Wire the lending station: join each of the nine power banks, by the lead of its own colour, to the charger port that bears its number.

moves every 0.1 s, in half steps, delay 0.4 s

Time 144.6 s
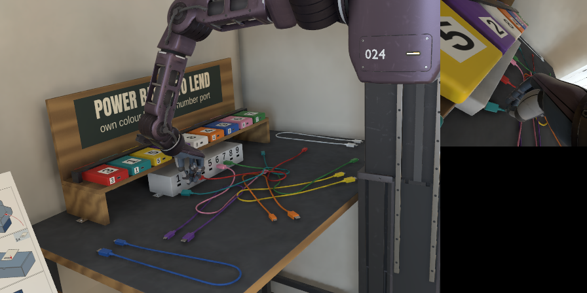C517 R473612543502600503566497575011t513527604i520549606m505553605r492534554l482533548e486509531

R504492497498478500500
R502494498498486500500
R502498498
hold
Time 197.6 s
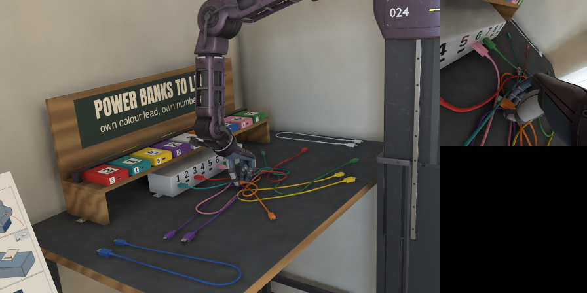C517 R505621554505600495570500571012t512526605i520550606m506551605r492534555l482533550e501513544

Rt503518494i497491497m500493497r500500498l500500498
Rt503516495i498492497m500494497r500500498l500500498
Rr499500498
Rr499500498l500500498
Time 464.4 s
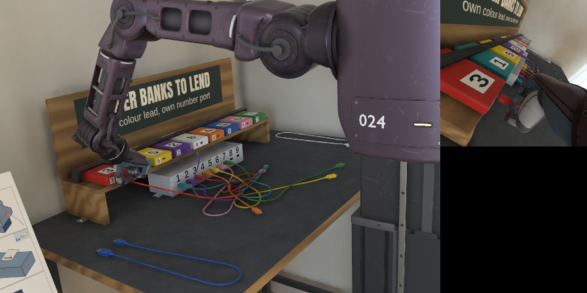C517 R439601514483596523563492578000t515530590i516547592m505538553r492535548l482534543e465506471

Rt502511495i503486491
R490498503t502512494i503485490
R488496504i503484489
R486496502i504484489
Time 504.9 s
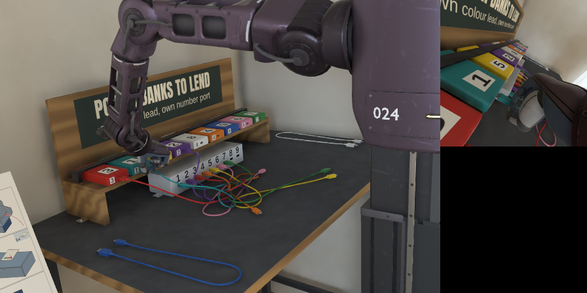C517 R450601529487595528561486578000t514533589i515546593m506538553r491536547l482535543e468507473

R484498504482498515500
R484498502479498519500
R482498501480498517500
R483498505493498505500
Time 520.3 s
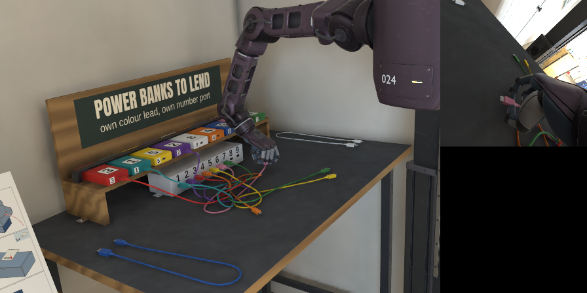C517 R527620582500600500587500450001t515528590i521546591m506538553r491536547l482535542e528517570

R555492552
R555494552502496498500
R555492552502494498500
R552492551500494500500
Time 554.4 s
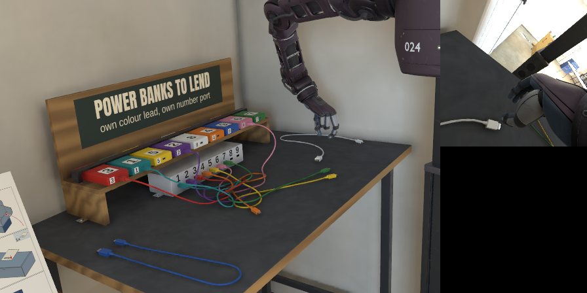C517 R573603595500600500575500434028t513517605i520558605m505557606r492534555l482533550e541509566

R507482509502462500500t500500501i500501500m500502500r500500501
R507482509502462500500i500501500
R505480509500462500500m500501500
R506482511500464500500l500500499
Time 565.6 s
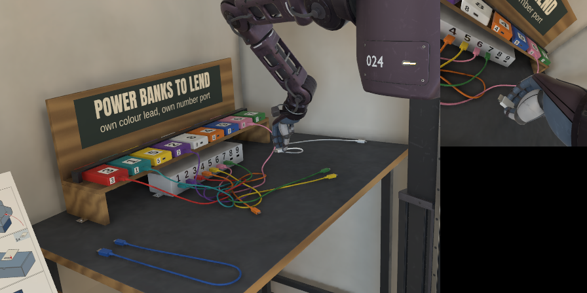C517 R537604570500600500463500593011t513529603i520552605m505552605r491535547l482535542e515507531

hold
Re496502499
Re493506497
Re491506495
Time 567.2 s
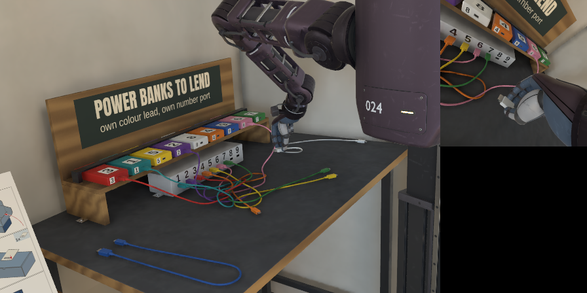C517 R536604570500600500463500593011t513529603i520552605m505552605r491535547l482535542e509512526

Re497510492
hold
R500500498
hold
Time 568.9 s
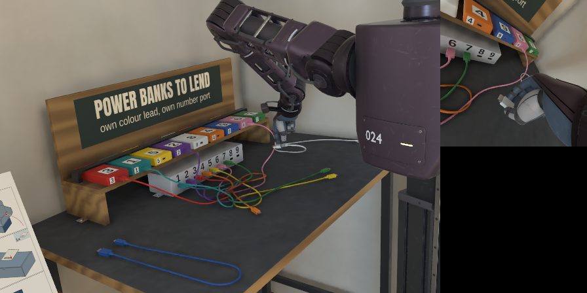C517 R537603577500600500493500600011t513529603i520552605m505552605r491535547l482535542e506513522

R500494528502536500500
R502494528502536500500
R497498521500536500500
R479514497500534500500
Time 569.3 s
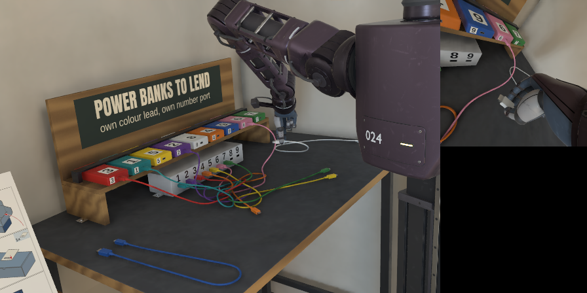C517 R538602584500600500520500598011t513529603i520552605m505552605r491535547l482535542e508511523

R459534470500530500500
R448546449502524498500
R447546445502518498500
R463538455500512500500
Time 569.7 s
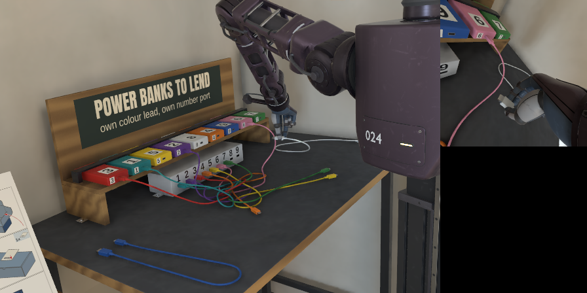C517 R537602589499600500545500589011t513529603i520552605m505552605r491535547l482535542e513508525

R475524469498506502500
R489510483
R497504492500502500500
hold
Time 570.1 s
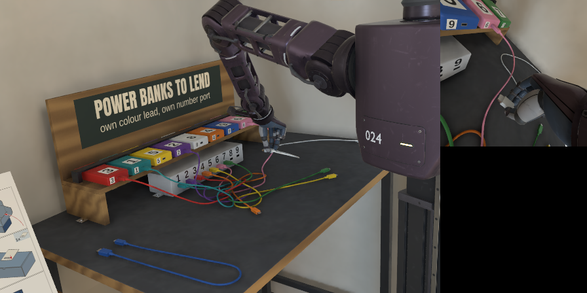C517 R527611580501600501560499580011t513529603i520552605m505552605r491535547l482535542e501516519

hold
R489500506
R474502516502504500500
R456504527502508498500
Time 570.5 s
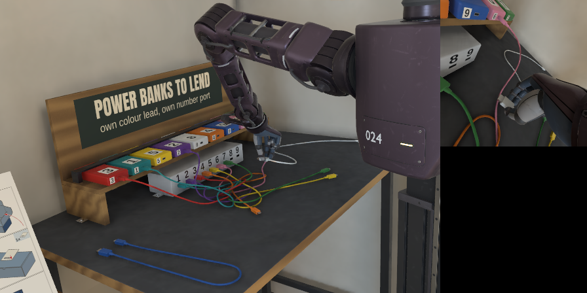C517 R525613577500600500562500579011t513529603i520552605m505552605r491535547l482535542e500517518

R443508535504508497500
R445512537504506497500
R456514531502504498500
R469508521
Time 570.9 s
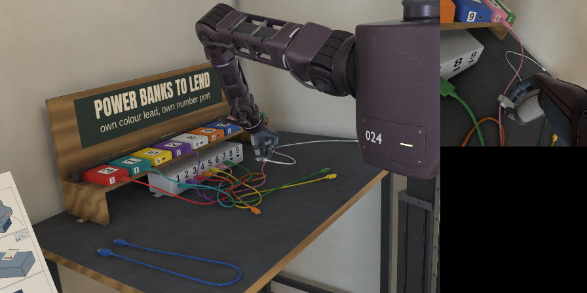C517 R521614580501600501563499578011t513529603i520552605m505552605r491535547l482535542e502518520

R481502511t502518493i498490497r500501500
R490500503502500502500
hold
hold
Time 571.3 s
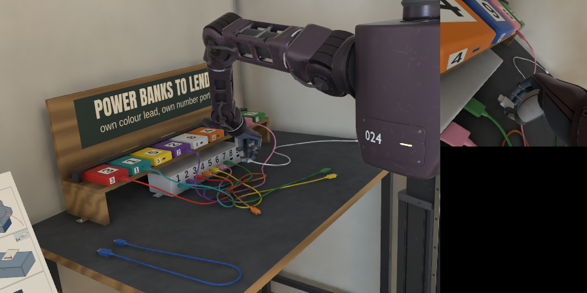C517 R510617587503600502566497575011t513529603i520552605m505552605r491535547l482535542e505524524

R502498498
R500498500
R494498503
R491498505
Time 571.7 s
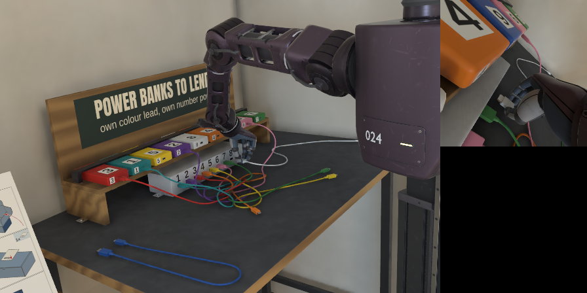C517 R508617589502600503566497575011t513529604i519552605m505552605r491536547l482535542e505525524

R487498510
R489500510
R491500507
R491498505
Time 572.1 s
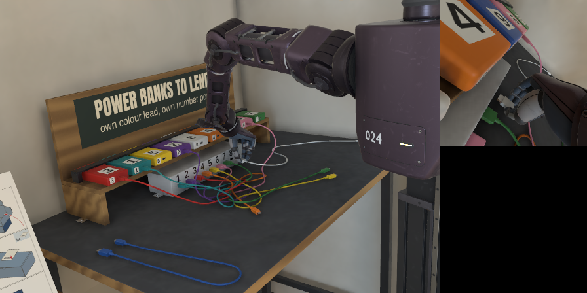C517 R507617590502600503566497575011t513529604i519552605m505552605r491536547l482535542e505525524

R490498503
R492498501
hold
R494498501
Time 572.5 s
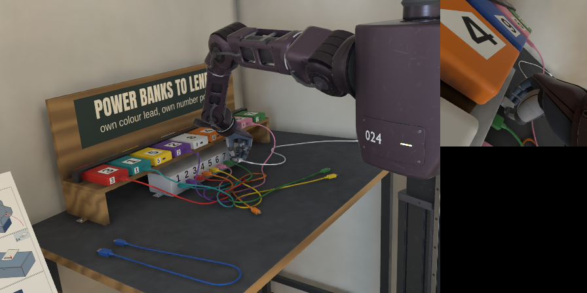C517 R505617592502600503566496575011t513529604i519552605m505552605r491536547l482535542e506528526

hold
hold
R500498498
R505498493
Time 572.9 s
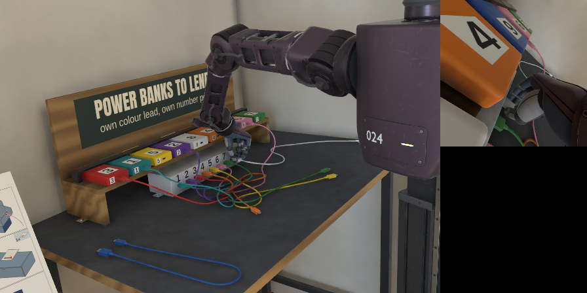C517 R505617592503600502567496575011t512529603i519552605m505552605r491536547l482535542e507528526

R508498489
R514498486
R516498483
R514496484
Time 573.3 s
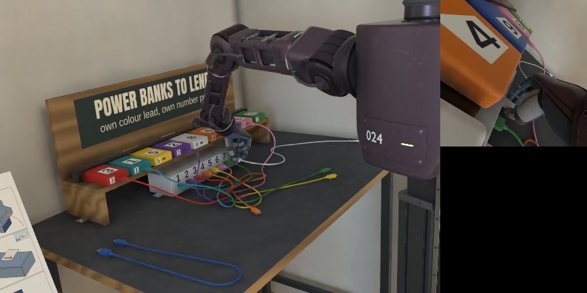C517 R505617592502600503566497575011t513529604i519552605m505552605r491536547l482535542e507528526

R508498489
hold
hold
R502498498
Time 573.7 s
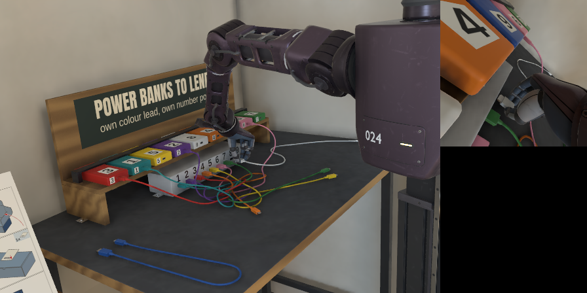C517 R508617589502600503566497575011t513528604i519552605m505552605r491536547l482535542e505525524

hold
R496498501
R489498506
R487500510500502500500
R489500508
R491498505
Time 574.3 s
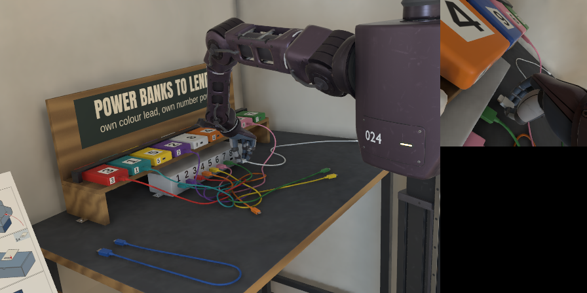C517 R508617589502600503566496575011t513528604i519552605m505552605r491536547l482535542e505525524

R490498503
R492498503
R494498503
R494498503
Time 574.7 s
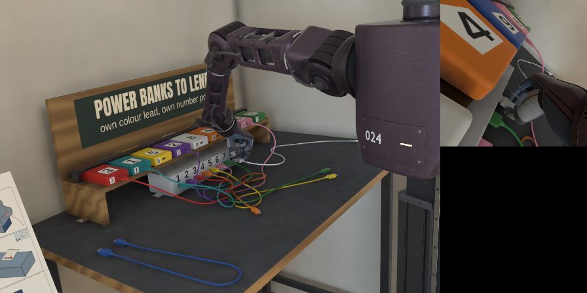C517 R506617591502600503567497574011t513528604i519552605m505552605r491536547l482535542e506527525

hold
hold
hold
R496498499504498497500t503522491i499488495m500488494
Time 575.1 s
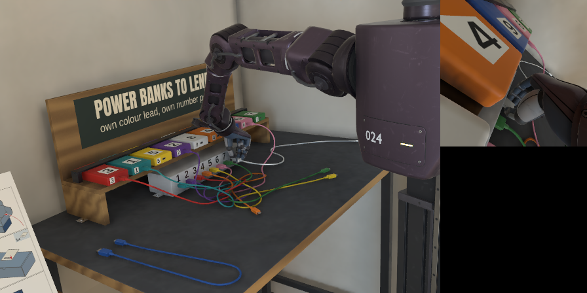C517 R505617592502600502567497574011t512528604i519552605m505552605r491536547l482535542e507528526

R494498499507498495500t505531484i498483493m499484491
R492498501507500495500t505532483m499483491
R490498502506500497500t506533482i497481492m499482491
R490498502m502482490
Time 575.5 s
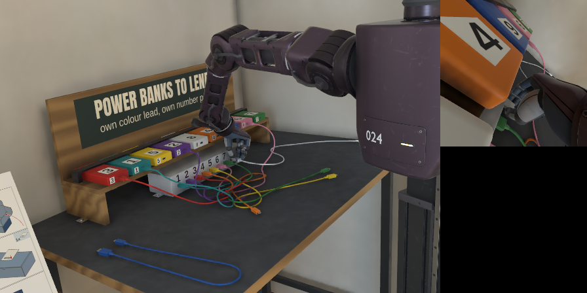C517 R504617592503600503567496574010t512529603i519552605m505552605r491536547l482535542e507529526

R490500502502500500500
R492500503t508534481i503482492m499483491
R492500503
hold
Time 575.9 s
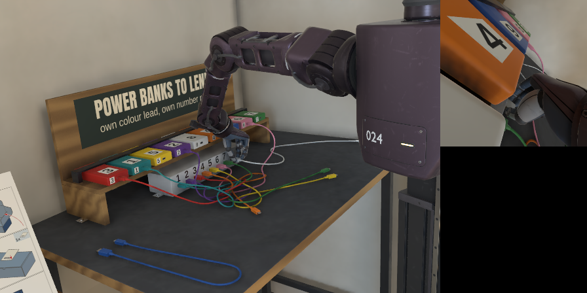C517 R504617592506600507567491574010t511529603i515551605m505551604r491536547l482535542e507530526

hold
R488500504504498499500
R486500504506498497500
R488498504500500502500
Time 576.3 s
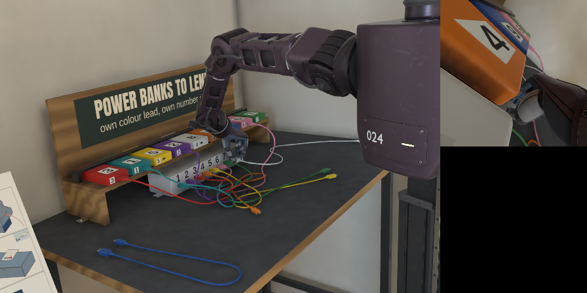C517 R503617593507600507567490574009t510529603i516551605m505551604r491536547l482535542e507531526

R486500504493500509500
R486500504495498507500
R486498504502498502500
hold
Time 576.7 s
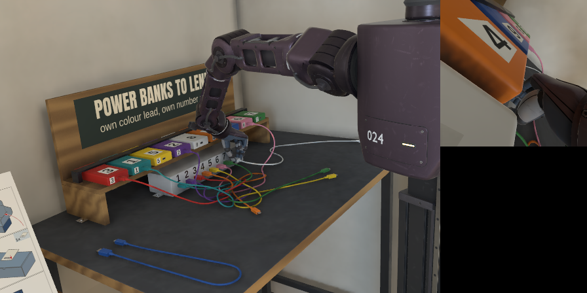C517 R503617593508599508567488574009t510529603i516551605m505551605r491536547l482535542e507531526

hold
hold
R488500502
R488500504
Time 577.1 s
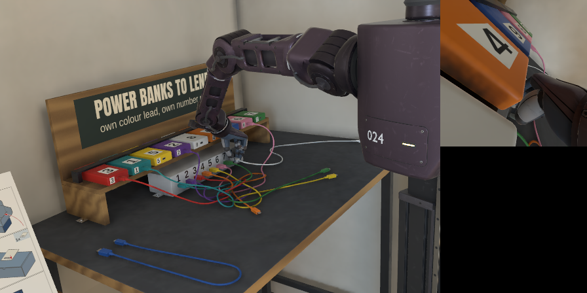C517 R503617593506600506567492574009t510529603i516551605m505551605r491536547l482535542e507531527

R488498504
R488500504
R488500504
hold
Rt511533481m499481489
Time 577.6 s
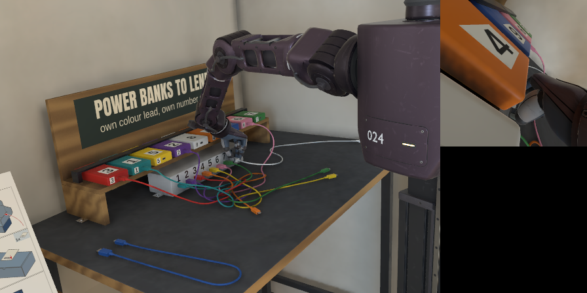C517 R502617594506600506567491574009t509529603i516551605m505551605r491536547l482535542e508532527

hold
Rt511531484i501483493m499482491
R492498501t511528487i502485494m500484492
R496498501t511525489i501487495m500485493
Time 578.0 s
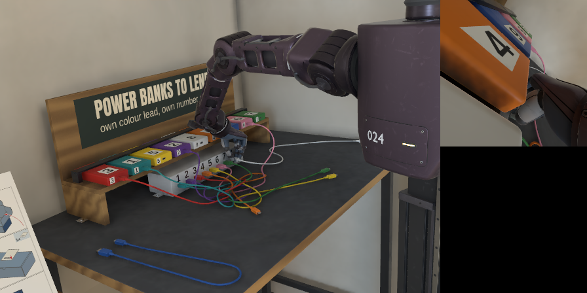C517 R502617594506600506567491574009t509529603i516551605m504552605r491536547l482535542e508532527

R498498500t510523490i500489496m498486493
R500498500t510522491i499490497m499487494
R500498500t509521492i499491497
Rt509521492m500489495
Rt509521492i498492497m501490495
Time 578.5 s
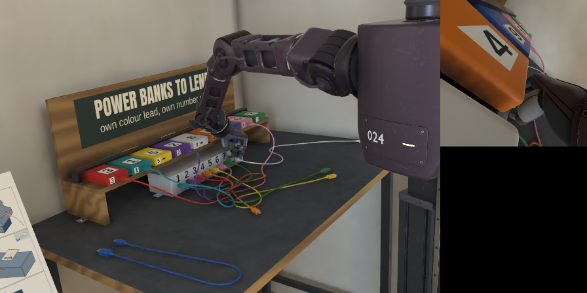C517 R503617594506600506567492574010t510528604i519550605m505551605r491536547l482535542e507531527

Rt509520492
Rt507515495i499494498m500492497
Rt502505499i500498499m499497499
R500498498t500499500i500501500m499501500
Rt500497500i500503500m499503500
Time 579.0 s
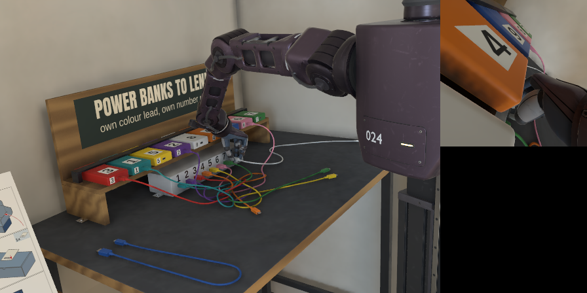C517 R503617594505600506567492574011t511527604i519550605m504551605r491536547l482535542e507531526

Rt500496500i500504500m500504500
hold
Rt501497500r500499501l500499501
Rt501499500i500502500m501501500
Rt502499500r500498505l500498504
Rr500499504
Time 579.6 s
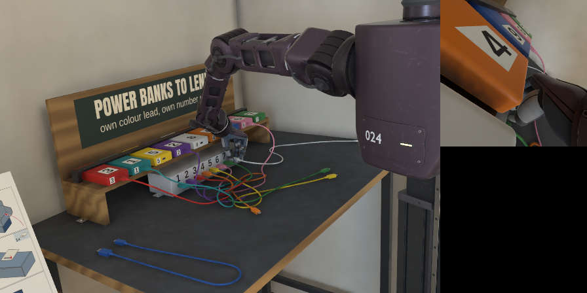C517 R503617594505600507567492574018t511524604i520554605m504555605r491536547l482535542e507530526

Rl500500504
Rr500500502l501500503
R503498495l501499502
R503496495r500500502l501499502
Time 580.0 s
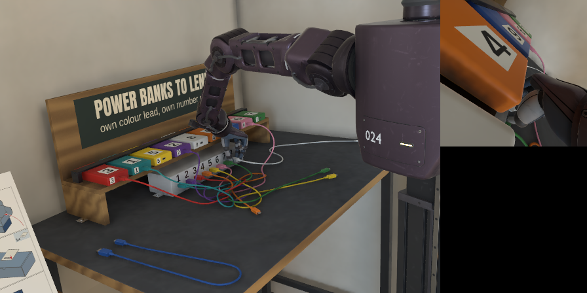C517 R503617594505600507567492574021t512522604i520556605m505556605r492534551l482533546e507530526

R503492495
R505486493m501500500r500500502
R509478491l500500501
R514466486498500500500
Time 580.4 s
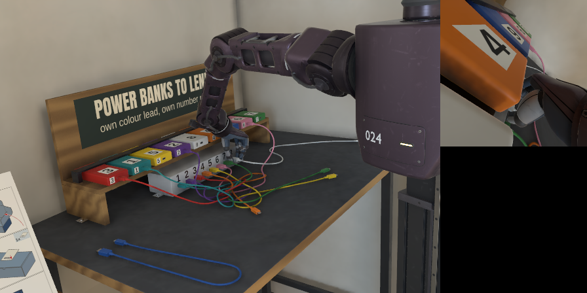C517 R503617594505600507567492574022t512522604i520556605m505556605r492534553l482533549e507530526

R525454480496500501500r500500501
R538438470494500503500
R547426462495500505500
R549422462495500505500
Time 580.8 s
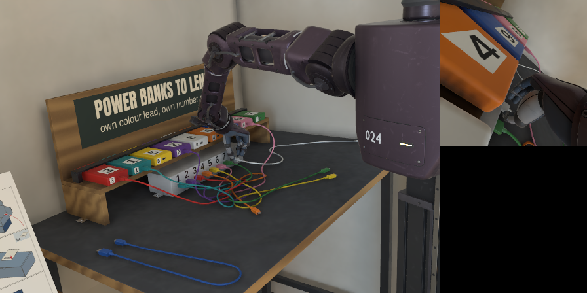C517 R505612592505600506567492574022t512522604i520556605m506556605r492534555l482533550e505525524

R545428465495500505500
R533448475494500503500
R522466483
R511484490
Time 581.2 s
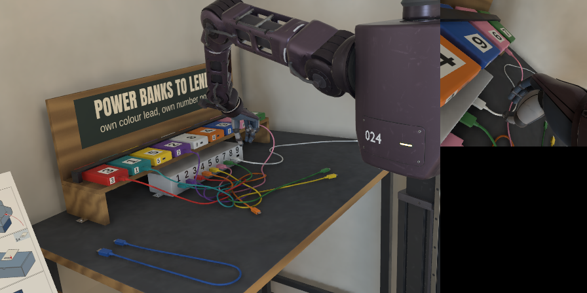C517 R514598586502600503567497575022t512522604i520556605m506556605r492534555l482533550e504507518

hold
hold
R494496485500500500500
R487492466
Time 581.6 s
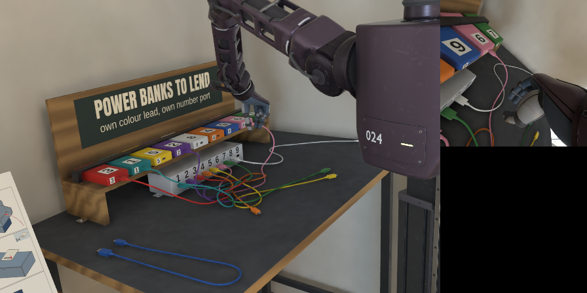C517 R519590582500600500567500575022t512522604i520556605m506556605r492534555l482533550e507498515

R476486439500498500500
R469482420500496500500
R463480406500496500500
R460480401500496500500
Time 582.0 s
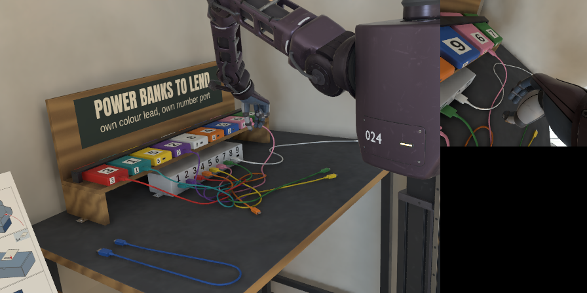C517 R518589579500600500567500575022t512522604i520556605m506556605r492534555l482533550e506497513

R460480399498496500500
R462482401498496500500
R468484412e525458466
R472484421498498500500e568446518
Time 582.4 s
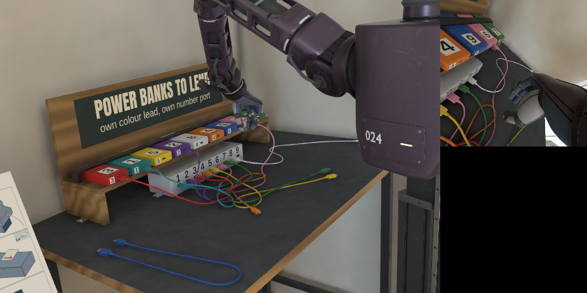C517 R510586560500600501564499577022t512522604i520556605m506556605r492534555l482533550e498490498

R475484443e571456540
R482488460500498502500e545476531
R488494472500498500500e523490519
Re509498509
